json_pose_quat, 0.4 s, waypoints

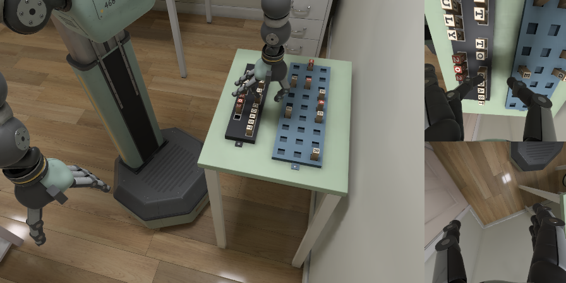R 392 -467 232, 0 0 -100, 0 100 0, 126, tips 0 -75 145, 23 74 147, 0 74 147, -23 74 147. L 493 146 78, -2 -1 -100, 94 35 -2, 42, tips 0 31 145, 23 -101 130, 0 -29 146, -23 -99 133. Base. Camera 811 -484 803, -40 44 -81, 80 59 -7
{"right": {"position": [0.392, -0.467, 0.232], "rotation": [0.001, 0.000, -1.000, -0.001], "gripper": 0.126, "thumb": [0.000, -0.075, 0.145], "index": [0.023, 0.074, 0.147], "middle": [0.000, 0.074, 0.147], "ring": [-0.023, 0.074, 0.147]}, "left": {"position": [0.493, 0.146, 0.078], "rotation": [0.006, -0.568, -0.823, 0.009], "gripper": 0.042, "thumb": [0.000, 0.031, 0.145], "index": [0.023, -0.101, 0.130], "middle": [0.000, -0.029, 0.146], "ring": [-0.023, -0.099, 0.133]}, "base": [0.000, 0.000, 0.000]}

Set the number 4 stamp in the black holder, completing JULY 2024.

{"right": {"position": [0.391, -0.467, 0.232], "rotation": [0.001, 0.000, -1.000, 0.000]}, "left": {"position": [0.626, 0.243, 0.069], "rotation": [0.000, -0.567, -0.824, 0.000], "gripper": 0.043, "index": [0.023, -0.103, 0.129], "ring": [-0.023, -0.104, 0.127]}}
